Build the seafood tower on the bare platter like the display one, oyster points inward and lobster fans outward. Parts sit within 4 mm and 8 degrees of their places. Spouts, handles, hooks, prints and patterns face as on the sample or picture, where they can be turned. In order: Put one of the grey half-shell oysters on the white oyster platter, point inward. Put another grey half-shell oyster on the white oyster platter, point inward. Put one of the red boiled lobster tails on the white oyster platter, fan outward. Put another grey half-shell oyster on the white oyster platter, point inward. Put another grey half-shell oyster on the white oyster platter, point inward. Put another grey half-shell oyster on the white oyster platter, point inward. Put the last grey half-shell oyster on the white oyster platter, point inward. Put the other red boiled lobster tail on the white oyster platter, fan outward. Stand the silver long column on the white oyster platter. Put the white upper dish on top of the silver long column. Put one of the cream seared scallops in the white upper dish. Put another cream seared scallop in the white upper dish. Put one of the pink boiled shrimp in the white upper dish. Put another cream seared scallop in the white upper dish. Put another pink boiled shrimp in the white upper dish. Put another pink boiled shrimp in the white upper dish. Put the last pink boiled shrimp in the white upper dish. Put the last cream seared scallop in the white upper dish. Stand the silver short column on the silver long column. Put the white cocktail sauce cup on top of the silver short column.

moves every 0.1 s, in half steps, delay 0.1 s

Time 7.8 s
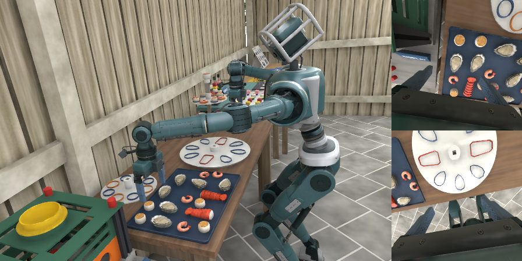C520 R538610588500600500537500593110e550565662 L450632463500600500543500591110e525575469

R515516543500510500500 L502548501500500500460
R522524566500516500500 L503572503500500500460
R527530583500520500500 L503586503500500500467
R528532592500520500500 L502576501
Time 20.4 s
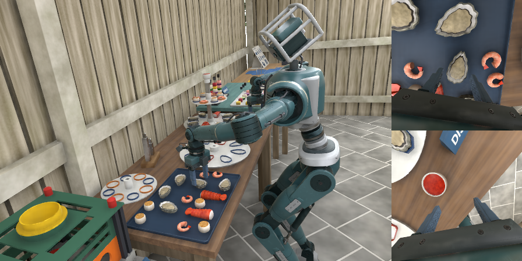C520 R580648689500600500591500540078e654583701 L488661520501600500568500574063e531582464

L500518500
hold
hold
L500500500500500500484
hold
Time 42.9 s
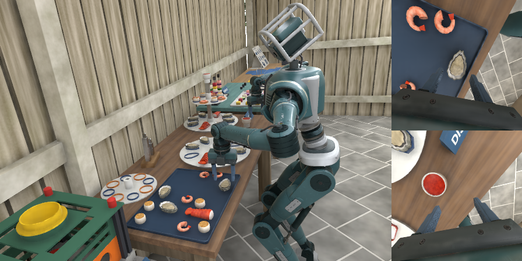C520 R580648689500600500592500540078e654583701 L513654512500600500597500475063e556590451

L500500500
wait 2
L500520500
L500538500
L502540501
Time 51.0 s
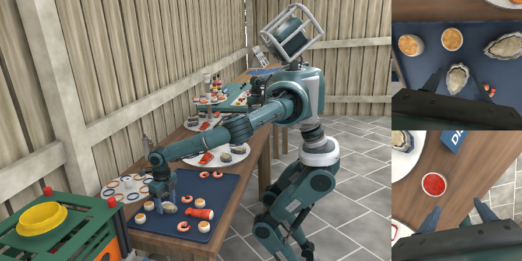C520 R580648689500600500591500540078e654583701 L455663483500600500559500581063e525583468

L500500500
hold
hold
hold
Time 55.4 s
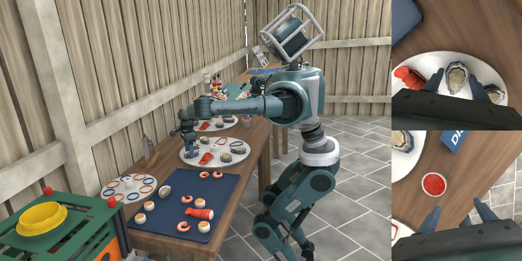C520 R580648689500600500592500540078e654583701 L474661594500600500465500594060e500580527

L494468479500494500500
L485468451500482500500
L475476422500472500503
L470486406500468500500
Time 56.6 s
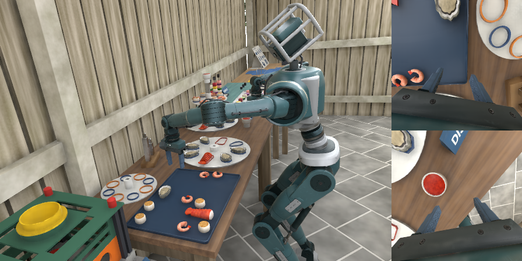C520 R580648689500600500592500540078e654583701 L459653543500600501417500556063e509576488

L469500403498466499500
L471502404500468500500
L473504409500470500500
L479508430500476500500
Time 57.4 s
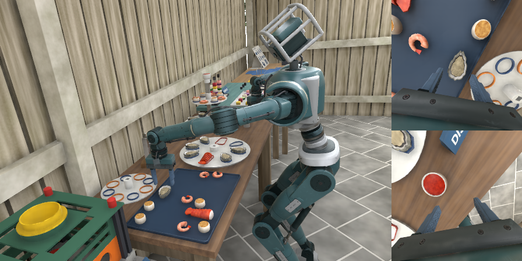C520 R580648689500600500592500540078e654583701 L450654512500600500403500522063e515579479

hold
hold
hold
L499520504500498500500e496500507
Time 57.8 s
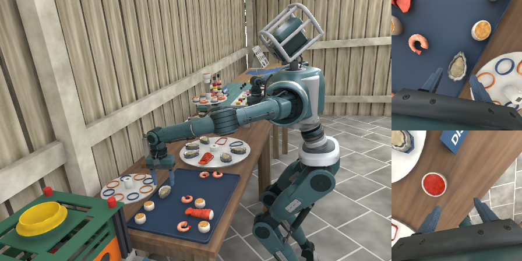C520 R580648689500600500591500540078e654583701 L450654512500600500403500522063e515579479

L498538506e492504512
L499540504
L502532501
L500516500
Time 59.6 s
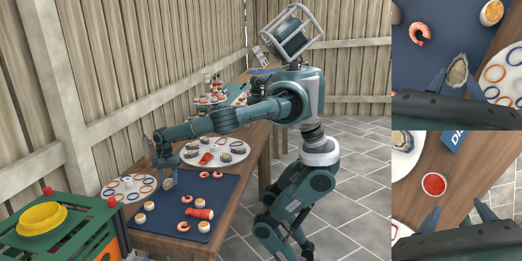C520 R580648689500600500591500540078e654583701 L458655522499600500405499530048e516578479

L565482577501520498500
L567486577500522500500e491484516
L569490578500522500500
L569492578501520498500
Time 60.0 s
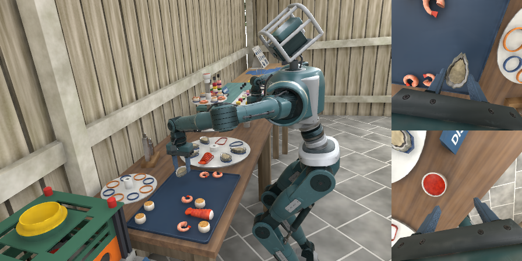C520 R580647689500600500591500540078e654583701 L472652539499600500410500544048e514575481

L567492577501520498500
L567494577500520500500
L565494577500520500500
L567496577501522498500e475484557
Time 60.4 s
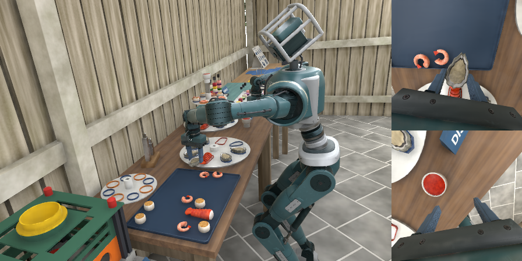C520 R580648689500600500591500540078e654583701 L487650557499600500418500558048e509573490

L567496577501522498500
L568494575500520500500
L568494575500520500500
L565496577501520498500
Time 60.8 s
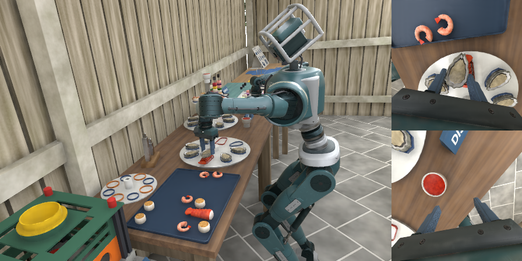C520 R580648689500600500591500540078e654584701 L502649574500600500429500570048e504570505

L565496577501520498500
L567496577500522500500
L567498577502522501500e495490591
L565500577502520501500
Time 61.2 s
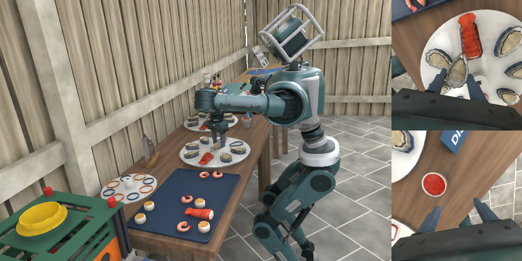C520 R580647689500600500591500540078e654583701 L517648592500600499441500581048e501569525

L565500577500520500500
L565502577501520498500
L565508577501520498500
L561512571500520500500
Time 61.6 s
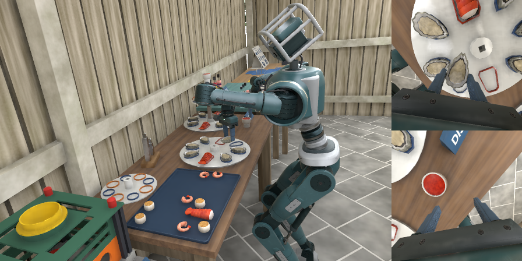C520 R580648689500600500592500540078e654583701 L530649607500600500453500588048e502570541

L546518553502514501500
L527520532502508501500
L512514515
L504506506500502500500
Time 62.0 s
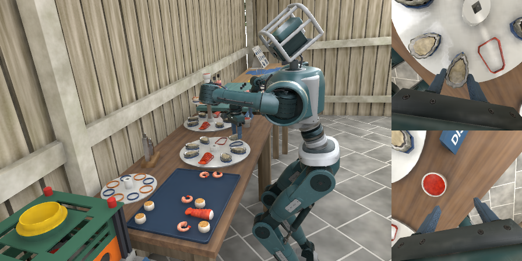C520 R580648689500600500591500540078e654583701 L540653619500600500463500593048e507574557

hold
hold
hold
L499518502
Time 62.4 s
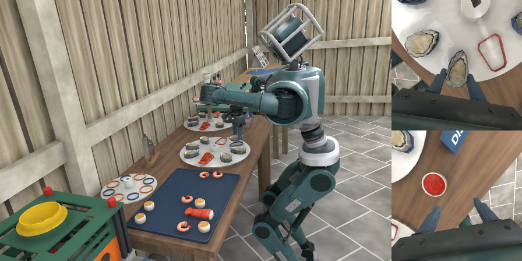C520 R580648689500600500591500540078e654583701 L541653620500600500464500593048e507574557

L501536504500498500500
L501534504
L499524502
L500514500
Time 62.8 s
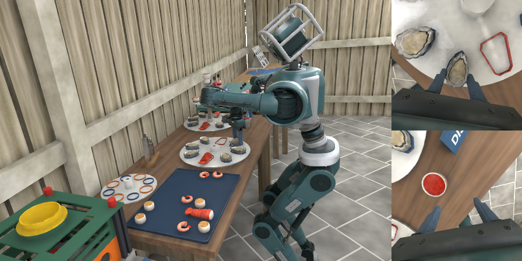C520 R580648689500600500591500540078e654583701 L541660620500600500463500593048e507578559

L500506500500500500512
hold
hold
hold
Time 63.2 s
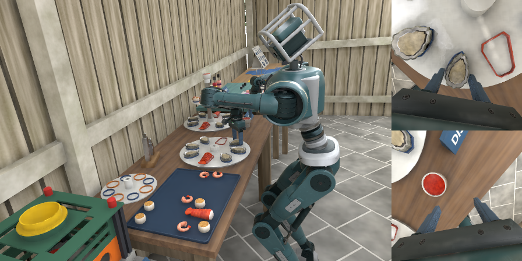C520 R580648689500600500592500540078e654583701 L541661620500600500463500593060e507578559

hold
hold
L499478496
L496458488500502500500
L484456459500506500500
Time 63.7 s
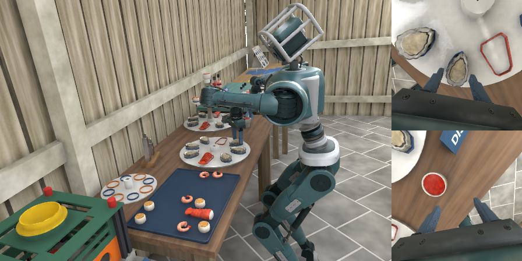C520 R580648689500600500591500540078e654583701 L540656619500600500464500593060e507576557

L472462425500512500496
L466478406500514500500
L465494402500514500496e480484401
L463500401500514500496e487486394
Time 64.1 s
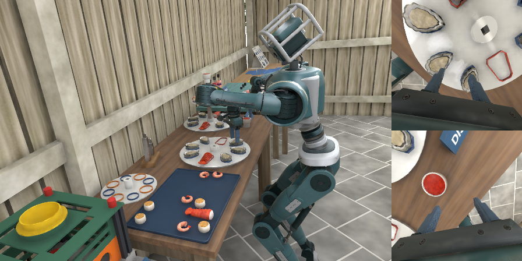C520 R580648689500600500591500540078e654583701 L533651600500600500473500596056e502570537

L464500399498514499500e494492391
L463500401498514499496e503498389
L463500401500516500500e513498380
L464500399500516500500e524500377
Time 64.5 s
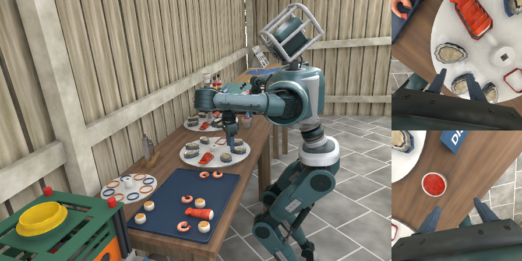C520 R580648689500600500591500540078e654583701 L525651578500600500484500599048e502569511

L463500401500514500500e535504381
L463502401498514499500e544508386
L463502401498514499500e555514386
L461500401499514502500e567520387
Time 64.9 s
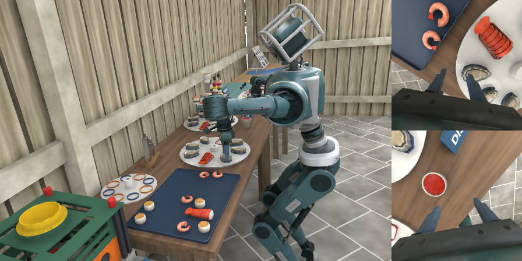C520 R580647689500600500591500540078e654583701 L517651556501600500495500600048e513571484

L463500403499514502500e575532396
L463500403499516502500e584542406
L461502401498516499500
L461500401498514499500
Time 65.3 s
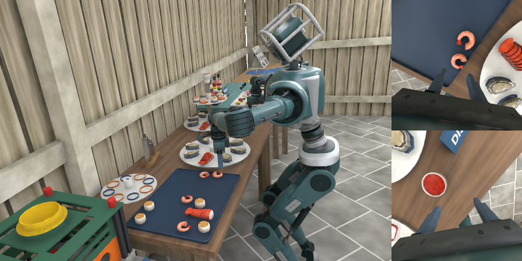C520 R580648689500600500592500540078e654583701 L510651536500600501505499600048e526577467

L461500401499514502500
L461500401499514502500
L461500401497516501500
L461502401497516501500
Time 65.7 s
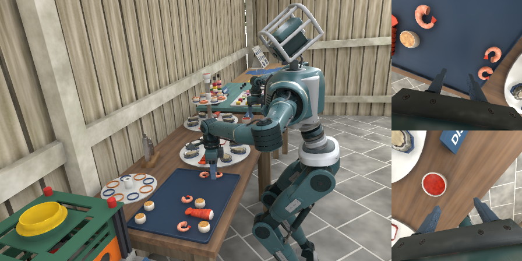C520 R580648689500600500591500540078e654584701 L501651511500600500518500598048e549587453

L461502401500514500500
L461504401500514500500
L461504401497516501500e530518493
L463506403497516501500
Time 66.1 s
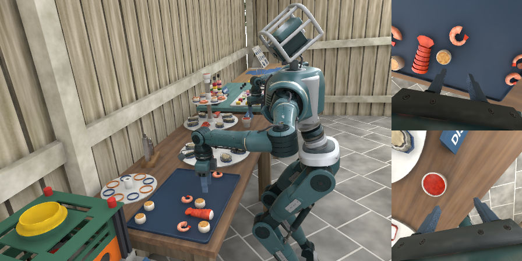C520 R580648689500600500592500540078e654584701 L494652491501600500527499596048e556589451

L463508408499514502500
L472510425499512502500
L480512451500508500500
L489508477498504499500
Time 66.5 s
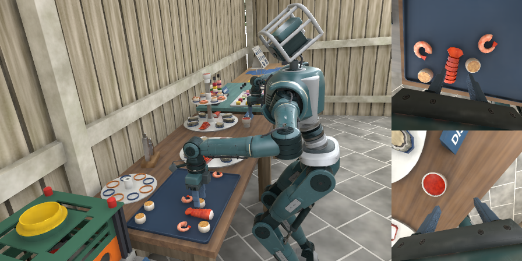C520 R580648689500600500591500540078e654583701 L487654473500600501536499593048e559591450

L494502492
hold
hold
hold
L501522498
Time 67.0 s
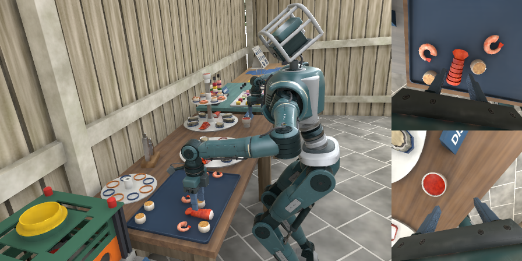C520 R580648689500600500591500540078e654583701 L486654471500600500537500593048e558590451

L501542496500502500500
L501544496
L501534498
L500518500
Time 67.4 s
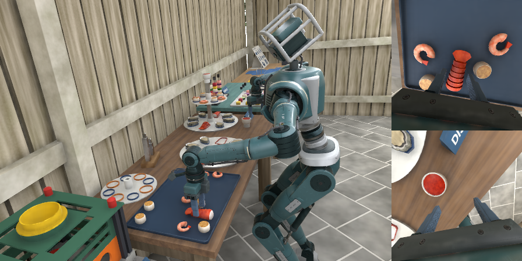C520 R580648689500600500591500540078e654583701 L487661470501600500538500593048e557590451

L500506500
hold
L502500501500500500488
hold
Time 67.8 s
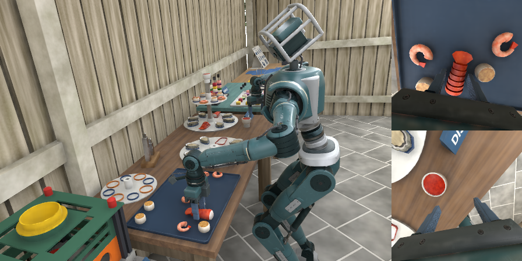C520 R580648689500600500591500540078e654583701 L487664470500600500538500592048e556590451

L500500500
hold
hold
hold
L500482500500500500496
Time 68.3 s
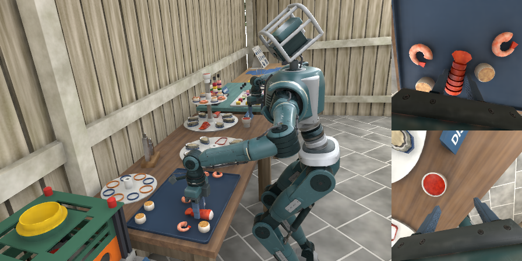C520 R580648689500600500591500540078e654583701 L487664470500600500538500592038e556590451

L501462504e509510499
L506444527500508500500
L511438554500516500500
L518456580500522500500
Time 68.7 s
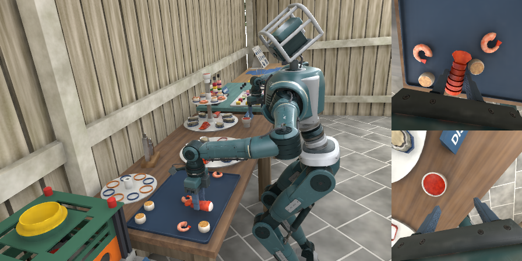C520 R580648689500600500592500540078e654583701 L488653477500600500543500590037e558591451

L522480598500528500500
L524494605500530500500
L522498606503528499500
L521500608503528499500
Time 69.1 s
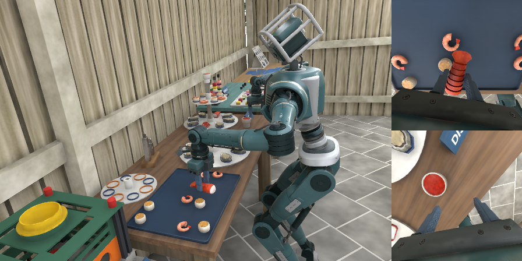C520 R580648689500600500592500540078e654583701 L492650496500600499560501580037e554588452

L523502607500530500500
L524500605500530500500
Re500502500 L524500605502530501500e427468543
L523500607503528499500e420466556
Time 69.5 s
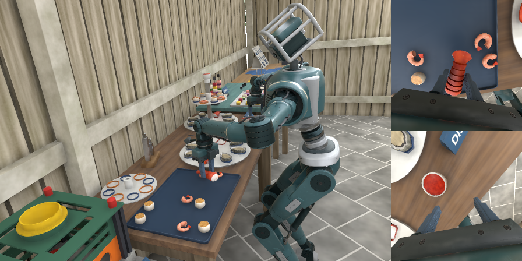C520 R580648689500600500592500540078e654584701 L498650523500600500578500562037e536582460

L522500606500528500500e420466562
Re497494501 L522500604500530500500e423470573
L522498604500530500500e424472582
Re497496501 L524500605501530498500e429476594
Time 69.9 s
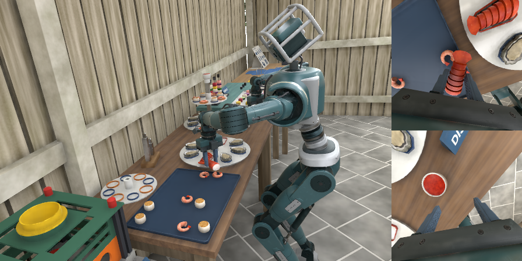C520 R580647689500600500591500540078e654584701 L502650544500600499589501546037e522576472

R500500500500502500500 L522502606503528499500
R500500500 L520500606502528501500
R500500500500500500500 L522500604500530500500
L522500604500530500500
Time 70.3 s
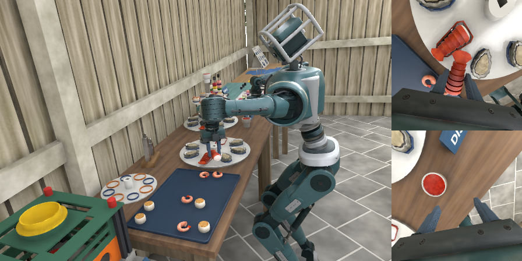C520 R580647689500600500592500540078e654583701 L507651571500600499598500522037e505572500

L522500606502530501500e473494607
L522500604502528501500e483494608
L522500606500528500500
L522500606500530500500
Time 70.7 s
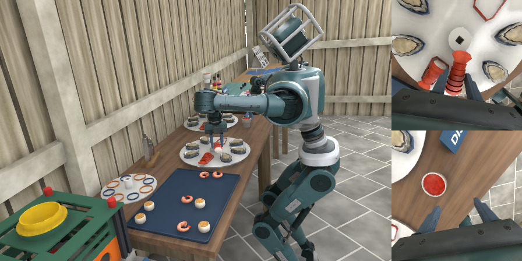C520 R580648689500600500592500540078e654584701 L512651594500600499600500500037e501572524

L522500606502530501500
L522500604502528501500
L522502604502528501500
L522504604502530501500
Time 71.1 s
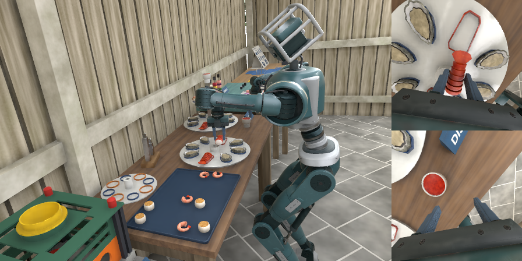C520 R580648689500600500592500540078e654584701 L517651618500600500597500477037e503575547

L520506599502528501500
L514512578500522500500
L508514551500514500500
L503510524502506501500
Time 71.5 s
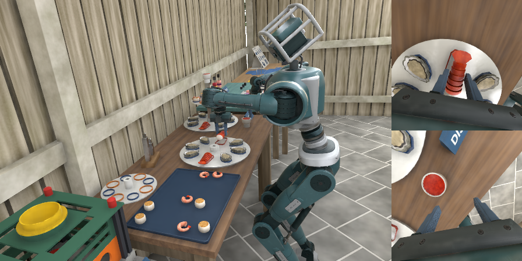C520 R580648689500600500592500540078e654584701 L520653635501600499592499462037e508579562

L499504508502502501500
hold
hold
hold
L497518497500498500500
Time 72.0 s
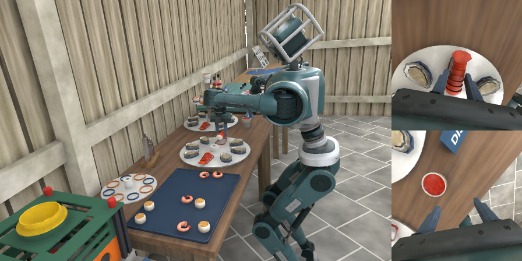C520 R580648689500600500592500540078e654584701 L520654637500600500592500460037e510581564

L495536496
L497534497500498500500
L498524499
L500512500
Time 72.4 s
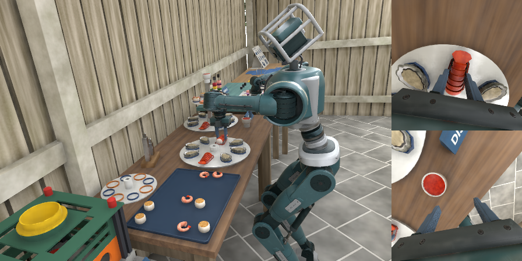C520 R580648689500600500592500540078e654584701 L520661636500600500592500461037e510584565

L500506500500500500512
hold
hold
hold
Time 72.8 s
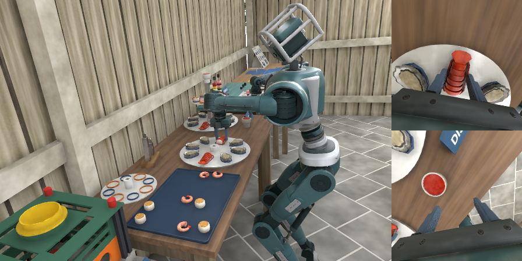C520 R580648689500600500592500540078e654583701 L520662636500600500592500461049e510585565

hold
hold
L500480500
L496458499500502500500
L473442485497512501500
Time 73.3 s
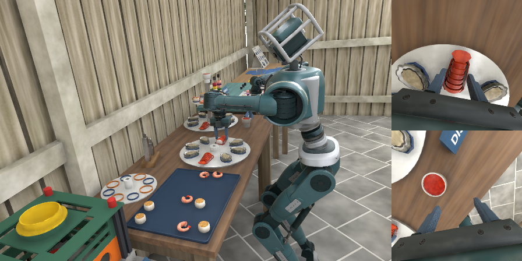C520 R580648689500600500592500540078e654584701 L519657636500600500592500461049e510582564

L449440468497522503500
L432448458497530503500
L425460454495534503500e483474456
L423468453495534503500e486474460
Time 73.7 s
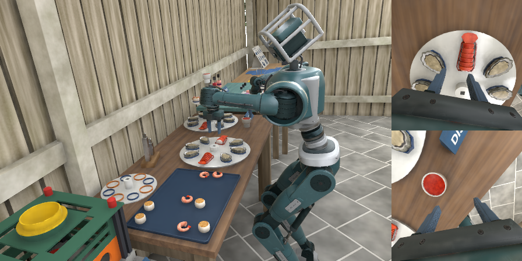C520 R580648689500600500592500540078e654583701 L506646627498600498581500442049e506576555

L421468453494536504500e487482462
L421468453494536504500e489486458
L422468455496534505500
L420468454496536505500
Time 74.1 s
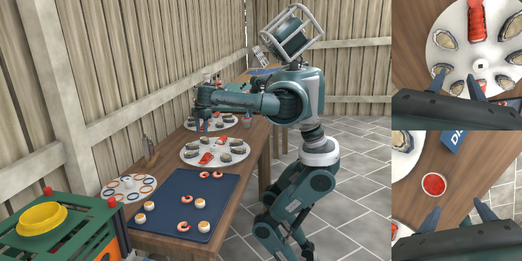C520 R580648689500600500592500540078e654583701 L488638617494600495563500422049e503572546

L421468453496536505500
L420466454496536505500
L422466455497536508500
L422468455497536508500
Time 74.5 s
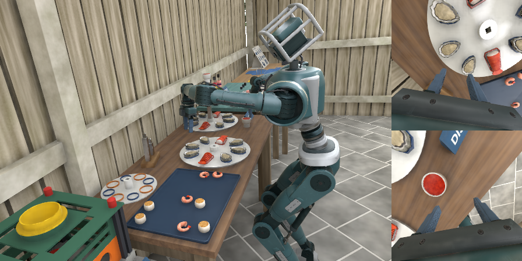C520 R580648689500600500592500540078e654583701 L471631606488599495539500408049e502570538

L420468454498536506500
L420468454498534506500
L422466455498534506500
L422466457500536506500
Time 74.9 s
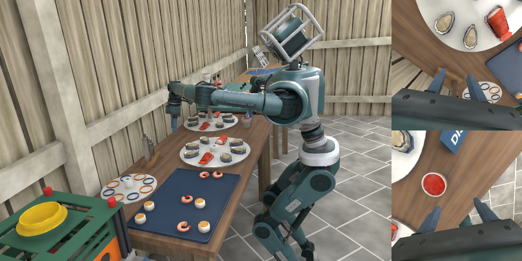C520 R580648689500600500592500540078e654583701 L453624596484599498514500401049e501568533

L425470458500534506500
L440476465498528506500
L459484478499520504500
L480492491
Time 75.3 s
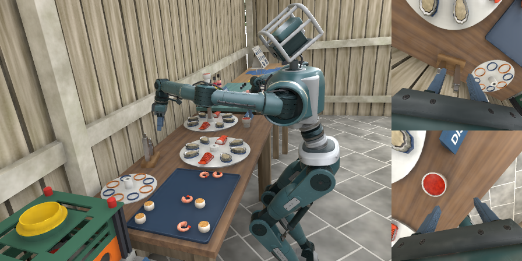C520 R580648689500600500592500540078e654583701 L440618588480598502492500400049e501568532

L494498498499502502500
hold
hold
B503502500
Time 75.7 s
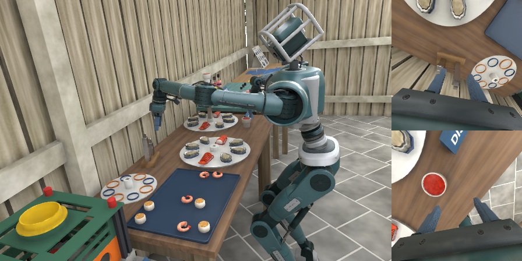C520 R580648689500600500592500540078e654583701 L439618588479598502491500400049e501568532

B514508499
B528515498
B536518498
B535517498
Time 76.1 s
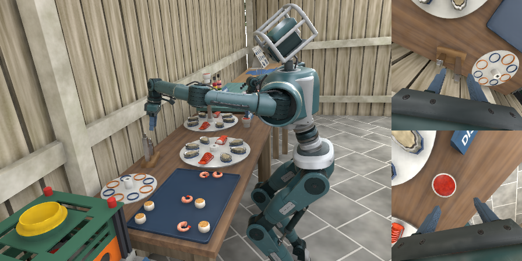C520 R569648688500600500592500539078e643583700 L427618587479598502491500400049e490568531

B524512499
hold
hold
hold
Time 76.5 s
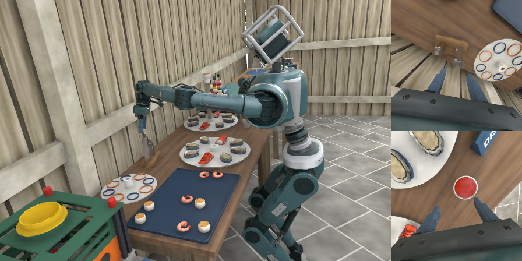C520 R562648687500600500592500539078e636583699 L421618587480598502491500400049e482568531

hold
hold
hold
hold
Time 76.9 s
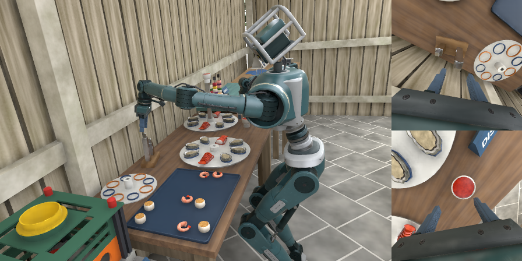C520 R563648687500600500592500539078e637583699 L421618587479598502491500400049e483568531

hold
L494522498
L492546497
L494568498
L498578499
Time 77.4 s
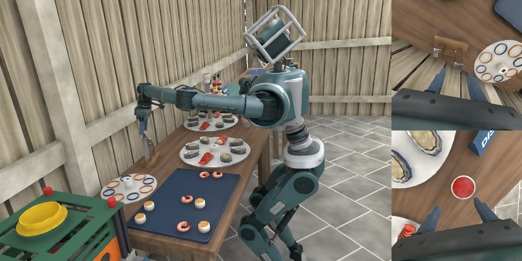C520 R563648687500600500592500539078e637583699 L420625587479598501491500400049e482573531

L500566500
L500540500
L500518500
hold
